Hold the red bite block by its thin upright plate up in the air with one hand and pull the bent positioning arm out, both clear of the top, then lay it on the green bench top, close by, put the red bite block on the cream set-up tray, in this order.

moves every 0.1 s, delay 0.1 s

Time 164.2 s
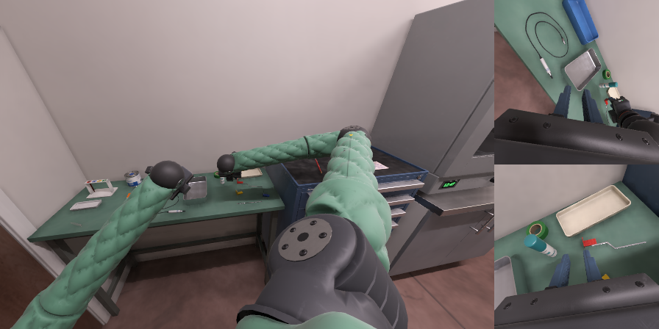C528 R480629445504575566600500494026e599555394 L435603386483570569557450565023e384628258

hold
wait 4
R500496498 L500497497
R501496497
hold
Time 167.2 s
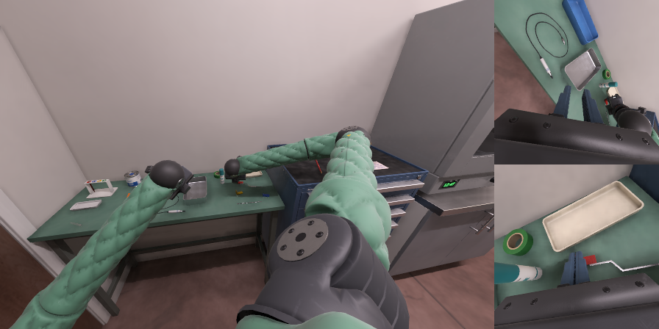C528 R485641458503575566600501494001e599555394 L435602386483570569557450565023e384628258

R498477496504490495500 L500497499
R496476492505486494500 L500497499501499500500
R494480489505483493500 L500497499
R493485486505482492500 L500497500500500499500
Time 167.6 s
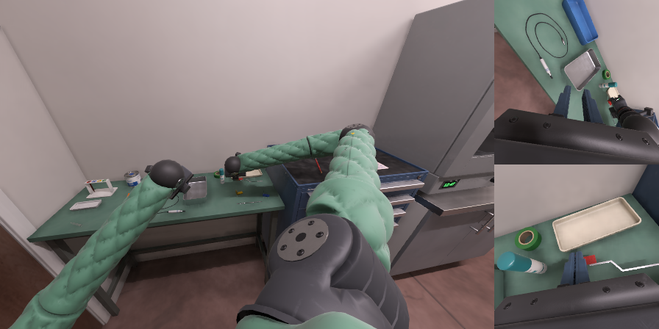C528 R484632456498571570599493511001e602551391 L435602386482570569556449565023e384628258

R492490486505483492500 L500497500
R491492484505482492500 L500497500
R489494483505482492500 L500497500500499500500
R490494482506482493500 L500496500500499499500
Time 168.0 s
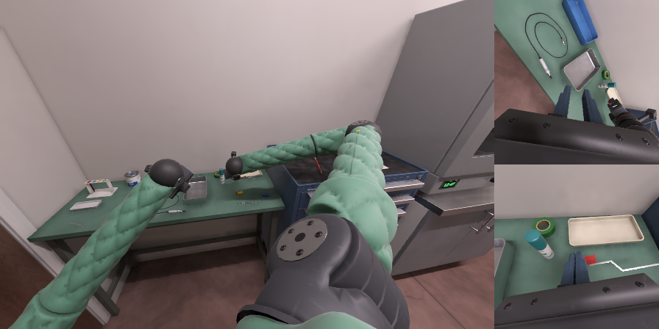C528 R480629450487567573592480534001e604548390 L434602387483570569556449565023e384628259

R490494482506482493500 L500496500
R491494483505482492500e503500498 L499496500
R490495482505482492500 L499496501500499499500
R490495482505482492500 L499497501
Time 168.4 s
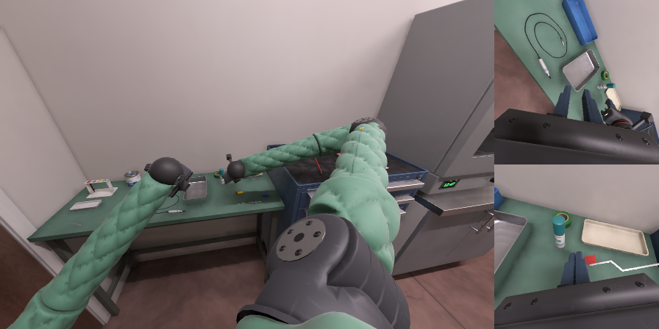C528 R476627443475563573577467554001e606546388 L434601387483571569555449566023e384627260

R490496481505482492500 L500496501500499499500
R490495482505482493500 L499496501
R490495482505482493500 L499496501500499499500
R491495481505482492500 L499496501
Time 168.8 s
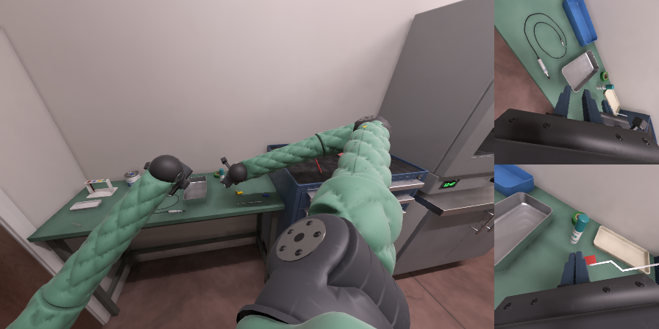C528 R471626436464561570557455569001e608543387 L434600389483571569553448567023e385627261

R490495481505482492500 L500495502500499499500
R490495481505482493500 L500495502500499499500
R490495481505482493500 L500495502500499499500
R491495481505482492500 L499495501500499499500
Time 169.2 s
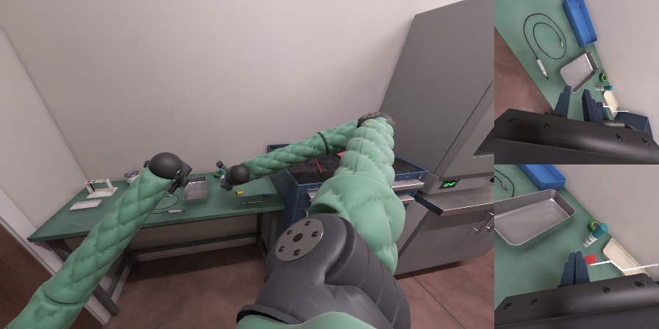C528 R467625428453561564531444577001e609540386 L433598390484571568552447568023e386626262

R491495481505482492500 L499495501500499499500
R491496480505482493500 L499495501500499499500
R491496480505482493500 L499495502500499499500
R491496481505482492500 L499496501
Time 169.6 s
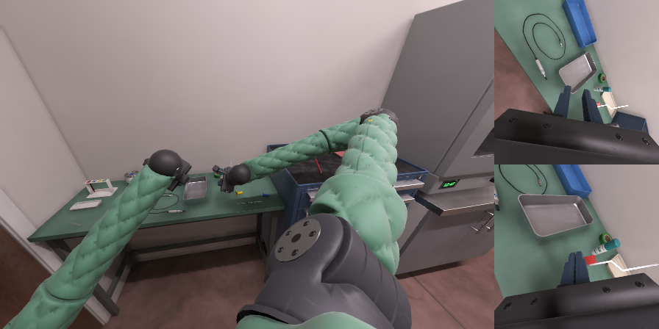C528 R463624421444562555505436577001e609537385 L433597391484572568550447568023e386625263

R491495481505481492500 L499496501500499499500
R491495481505482492500 L499495501
R492496480505482493500 L499495501500500499500
R492496479505482493500 L500496501500500499500
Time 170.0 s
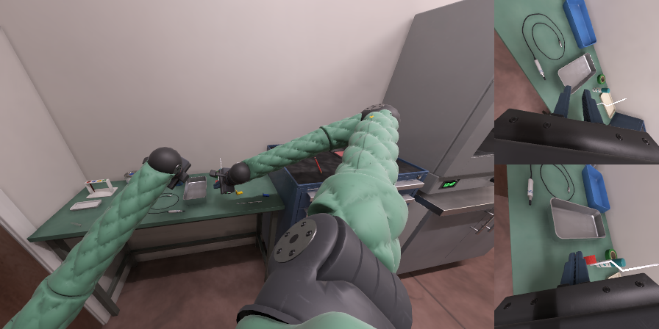C528 R459623413439565544477432570001e608533385 L432596392484572567548446569023e387624264

R492496480505482492500 L500496501500499499500
R492496481505482492500 L500496500
R492497480505482492500 L499496500
R492497480505482493500 L500497500500499499500
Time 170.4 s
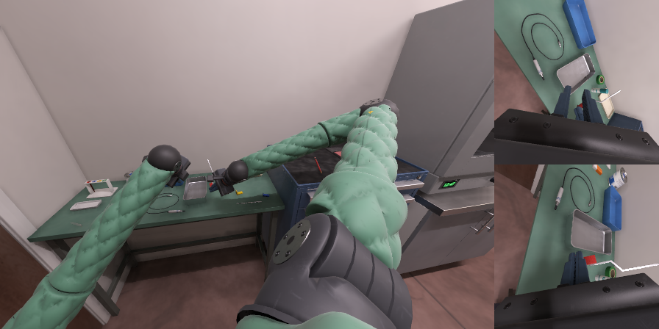C528 R456622406436570533453431555001e605529386 L432595393484573567547446570023e387624265

R492496480505482493500 L500497500
R493496480505482492500 L500497500
R493496480505482492500 L500496500
R493496480505482492500
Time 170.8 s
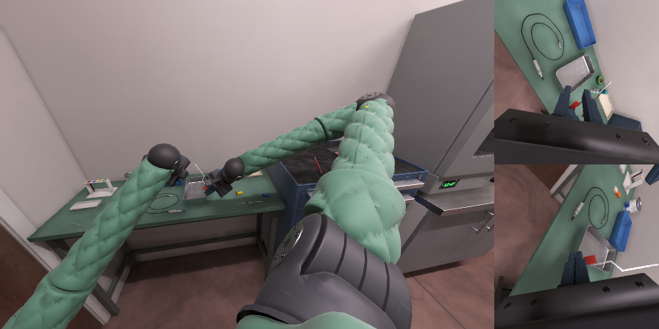C528 R453621398437575522434434536001e600524387 L431595394484573567546446570023e387623265

R494496482505483493500 L500497500
R495497483504485494500 L500497500500500499500
R495497486504487495500
R496497488503490496500
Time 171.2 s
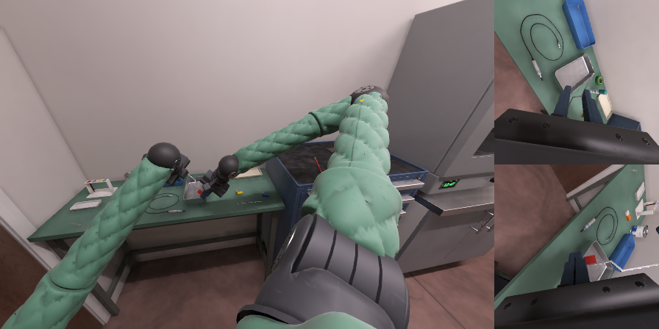C528 R450620391441579513422439514001e596521389 L432594394485573567546445570023e388623266

R498498492502494497500 L500498499
Re494501504
hold
hold
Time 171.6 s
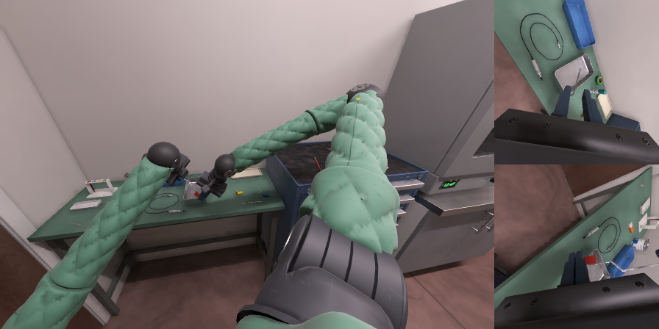C528 R449620389443581511419442507001e594519390 L431594394485573567546445570023e388623266

L499503504499499500500
L498508510498499500500
L497511513498499500500e510501508
L497511511
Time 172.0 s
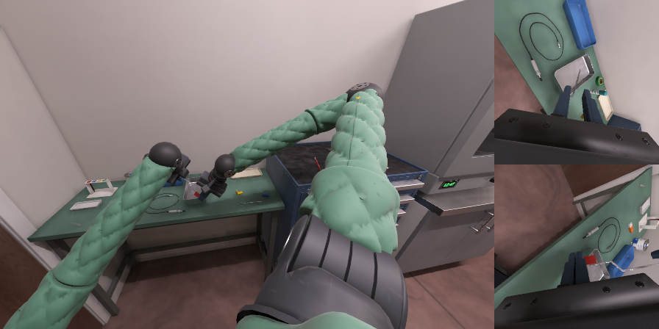C528 R449620389443581511419442507001e594519390 L431596397484574565545447572023e389623268

L497511510
L498508508500500500500
L499504504
hold
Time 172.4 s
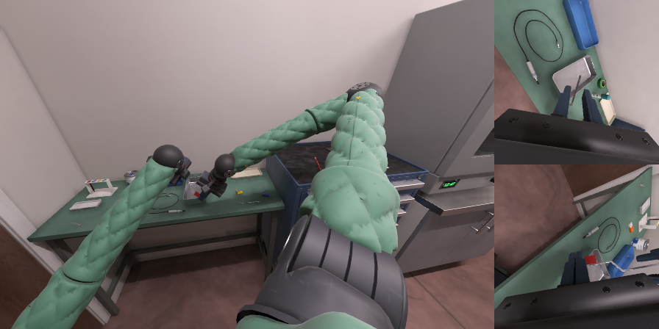C528 R449620389443581511419442507001e594519390 L430601402484575564544447572023e391623268

hold
L500498498500500500478
hold
hold
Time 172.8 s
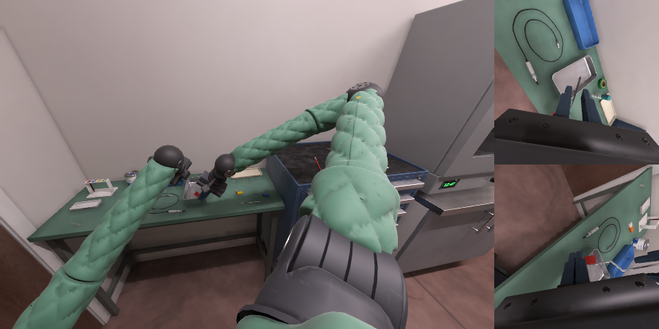C528 R449620389443581511419442507001e594519390 L429601402484575564544447572003e391623268

L501498499
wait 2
L502496501501499499500
L503495503
L505493505
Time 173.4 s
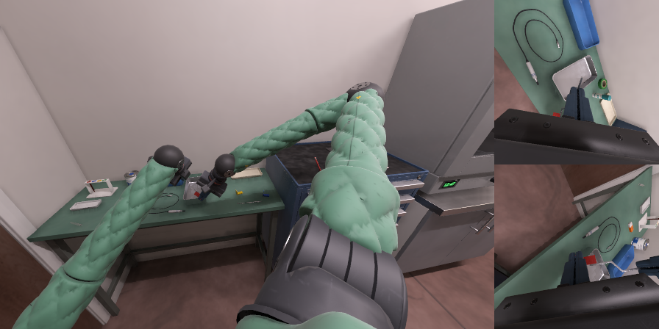C528 R449620389443581511419442507001e594519390 L430601402484575564545448573002e391622269

L505493505
L505493505e504494507
L503495504e500490506
L502495502e498490504
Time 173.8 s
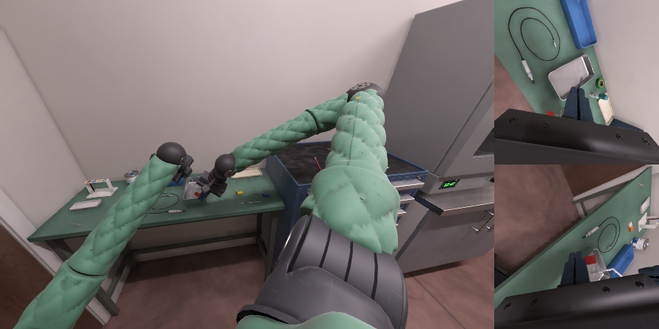C528 R449620389443581511419442507001e594519390 L431599405484575564544447573002e391620271

hold
hold
hold
Le497494502
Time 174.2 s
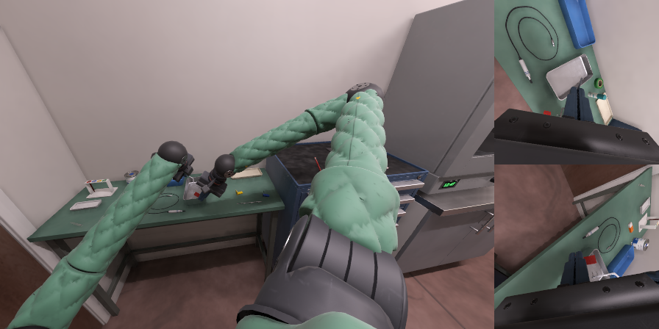C528 R449620389443581511419442507001e594519390 L432599405484575564544447572002e391619271

Le488483501
Le481474499
Le479469499
Le480468499
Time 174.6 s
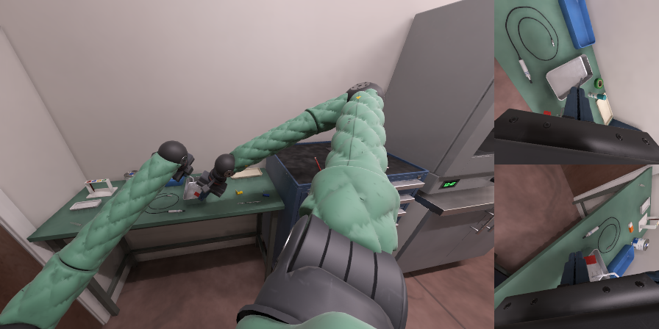C528 R449620389443581511419442507001e594519390 L432599405484575564544447573002e383609270

Le482468499
Le484467500
Le486467500
Le487466500
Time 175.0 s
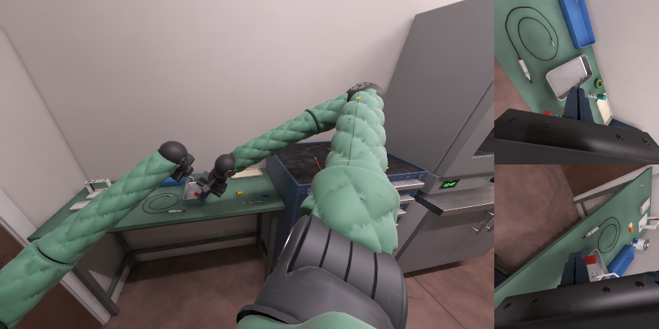C528 R449620389443581511419442507001e594519390 L432599405484575565544447573002e375595269

Le489464501
Le491465501
Le492463501
Le494465501
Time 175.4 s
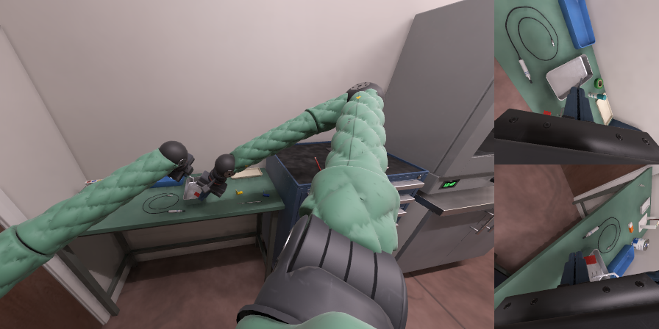C528 R449620389443581511419442507001e594519390 L432599405484575564544447573002e369580267

Le497464503
Le497463501
Le500463503
Re498507504 Le501464502
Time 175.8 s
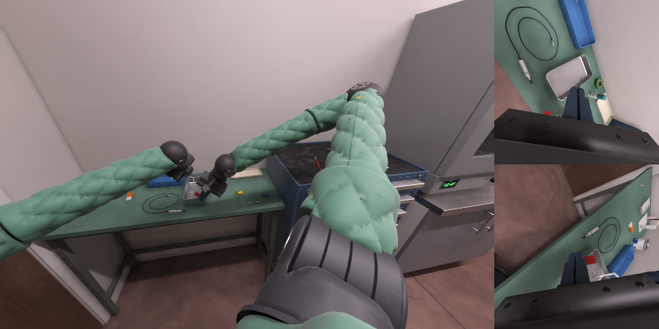C528 R449620389443581511419442507001e594519390 L432599405484575565544447572002e367563267

R502498500499501500500 L498497499e503469503
R504499506498504501500 L493494500e501482500
R506500513496507502500 L490494501499499499500e502497502
R508501519493510503500 L492499502498495496500e506506507
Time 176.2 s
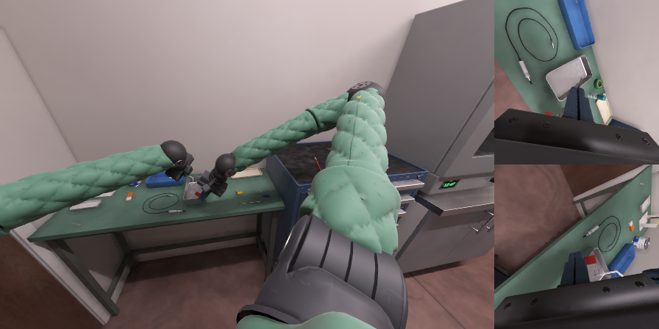C528 R450620391442581511420441511001e595518389 L430597406484575564544447573002e366553266

R511501525492513503500 L499504503497492493500e509509510
R513503528491516504500 L510513501496490492500
R513501531491517504500 L516516500495488491500
R514502531490517504500 L520519499495488490500
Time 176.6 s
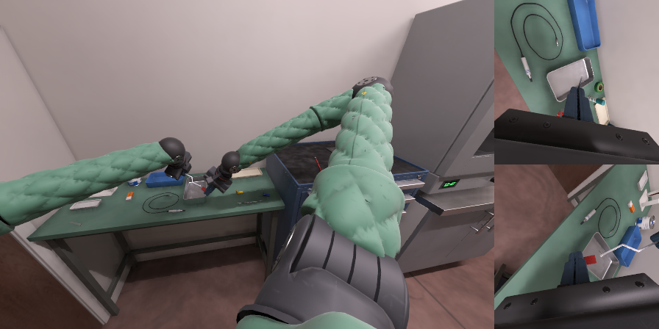C528 R455621402441580512427440534001e598515386 L431601407485580559529447580002e370557270

R514502532490517504500 L519518499495488490500
R513502531490517504500e501500501 L518518499495488491500
R513502530490516504500 L518518499495489491500
R514502531490517504500 L519519500495488490500
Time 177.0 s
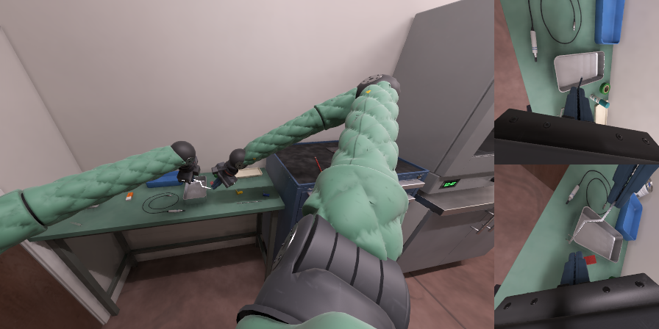C528 R460623416440578515442444559001e599513384 L438610407487586550507451587002e375565275

R513502531491517504500 L519518500495488490500
R514502532491517504500 L519518500495489491500
R514502531490517504500 L520518499495489491500
R514503531490517504500 L519518499495488490500
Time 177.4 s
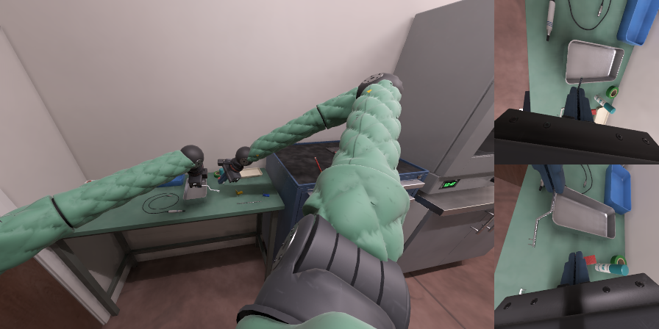C528 R466625430439577519462451578001e600513383 L446618408492591542486458590002e381573280

R513502531490517504500 L520518499495488490500
R513502532490517504500 L519518500495488490500
R514502532490517504500 L520518500495488490500
R514502531490517504500 L519519500495489490500
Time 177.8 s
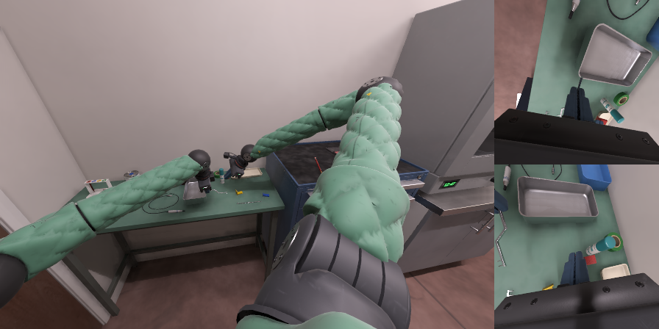C528 R471626443440577522485463592001e601517384 L454627408499594534465468588002e388581283

R514502531490517504500 L518521500495489491500
R513502531491517504500 L514523499496490492500e518521507
R513502531491516504500 L510524498497492494500e515517506
R513501528491515504500 L503520498498495496500
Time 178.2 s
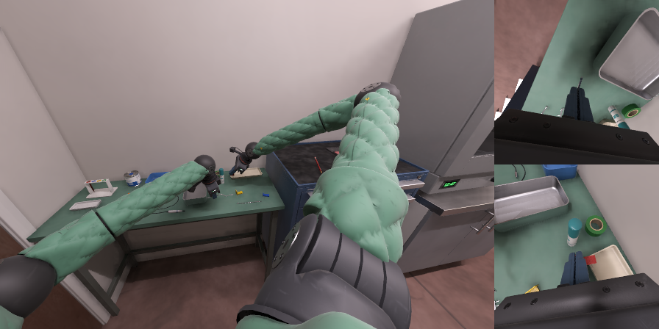C528 R476628457441577525511477597001e601520385 L461637408506596527448479583002e392589284

R512500525492514504500 L502515498499498497500
R510501520494512503500 L501510499
R506500514496508501500 L500506499500500500500
R503499507498504500500
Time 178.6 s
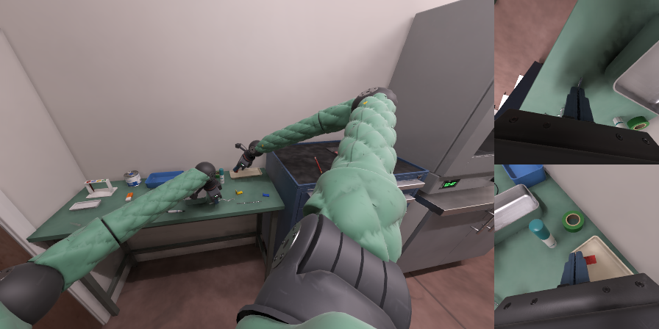C528 R481630467442577527529488595001e601523386 L461643408508596526445483582002e393593284

hold
hold
R501497498 L500499498500500500513
hold
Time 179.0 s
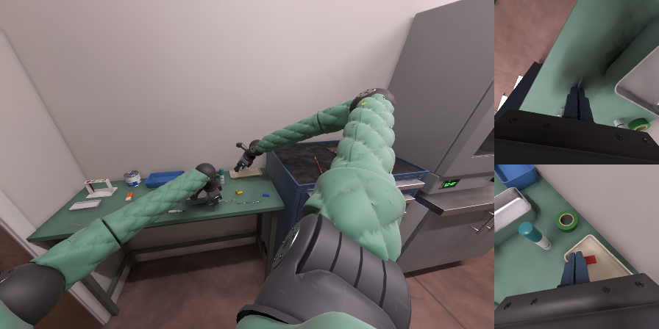C528 R481630468443577527531490594001e601523386 L461644408508596526445483582002e393593284

hold
L501498499
hold
hold
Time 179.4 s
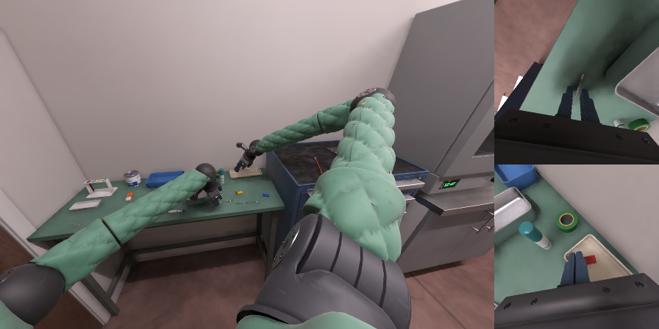C528 R481630468443577527531490594001e601523386 L461644408508596526445483582015e393593284

hold
R501498503499502501500 L500491498
R502500508497505502500 L499483496
R503506510495508501500 L496473492501501501500
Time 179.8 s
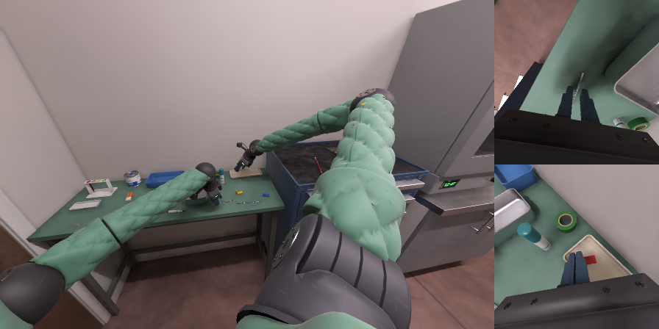C528 R482630470442577528534492594001e601524386 L461641408508596526445483582015e393592284

R503513510494510501500 L491465488502503503500
R502517506494509500500 L484461483503507506500
R501517501496506500500 L481461479504510509500e479475490
R500513499498503500500 L479463478505511510500e478473489
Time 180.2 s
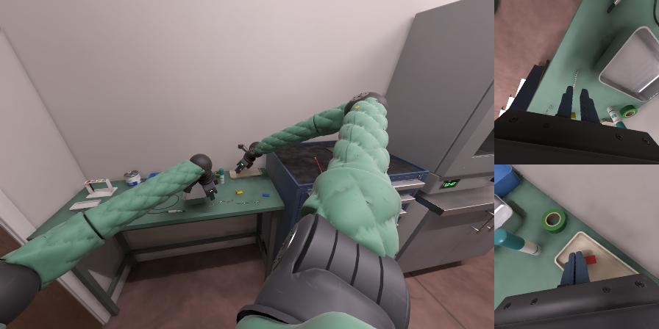C528 R482637473445579528545500589001e598527389 L455627402503596529454475585015e384583279

R501508499 L482467480505510508500e481476490
R501504498 L487475485503508506500e488484493
L490481489502506504500
L496490494501503502500
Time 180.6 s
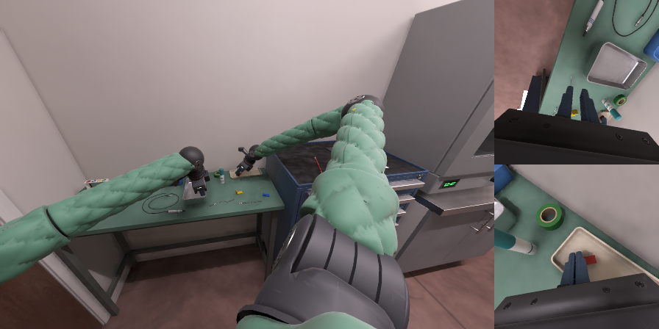C528 R483640473445579528546500589001e597528390 L450616396498594535468467588015e376574275

hold
L501499499
hold
R500498499500500500517
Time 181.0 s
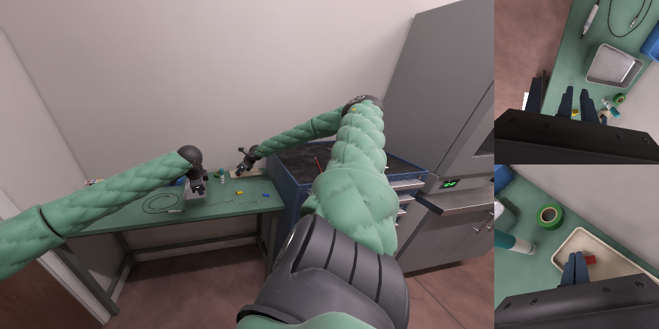C528 R482640473445579528546500589001e597528390 L449615395497594535468466589015e376574274

L500498498
hold
hold
R501497498
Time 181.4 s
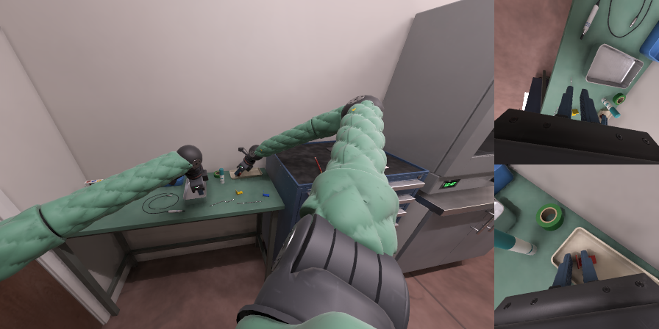C528 R482640473445579528546500589018e597528390 L449615395497594535468466589015e375574274

R504492497
R506484496
R510473494
R512466492
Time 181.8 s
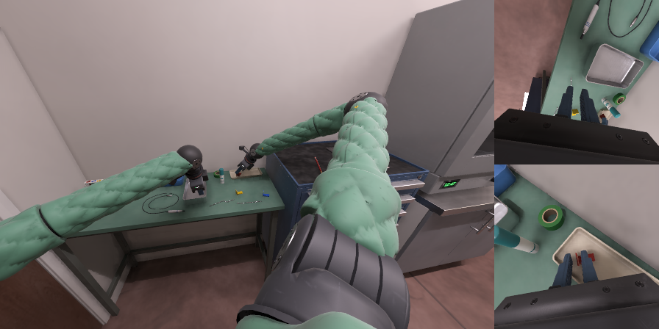C528 R485635472446579528546500589018e599523387 L449615395497594535468466589015e375574274

R513462491
R513462492
R510470494
R507479496
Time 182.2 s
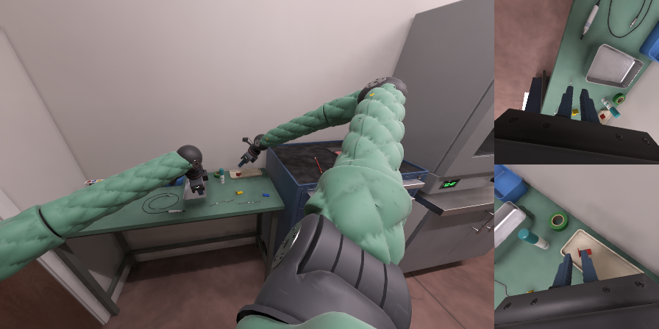C528 R490620470446579528546500589018e604514381 L449615395497594535468466589015e375574274

R503489497
hold
hold
hold
